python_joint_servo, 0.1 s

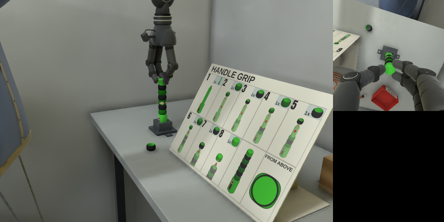R joints 126 -5 -104 99 -67 33 73, 588 272 199, -1 0 -100, -55 84 0, 14, tips 0 -18 175, 15 18 177, -15 18 177. Torso joints 545. Camera 521 -776 431, 7 94 -32, 100 -8 0
arm.servo_j([2.192, -0.086, -1.818, 1.727, -1.168, 0.567, 1.271])
arm.gripper.move(0.014)
arm.move_thumb(0.000, -0.018, 0.175)
arm.move_index(0.015, 0.018, 0.177)
arm.move_middle(-0.015, 0.018, 0.177)
torso.move(0.545)

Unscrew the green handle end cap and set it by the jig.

arm.servo_j([2.238, -0.098, -1.869, 1.732, -1.095, 0.600, 0.858])
arm.gripper.move(0.000)
arm.move_thumb(0.000, 0.005, 0.165)
arm.move_index(0.015, -0.001, 0.169)
arm.move_middle(-0.015, 0.000, 0.169)
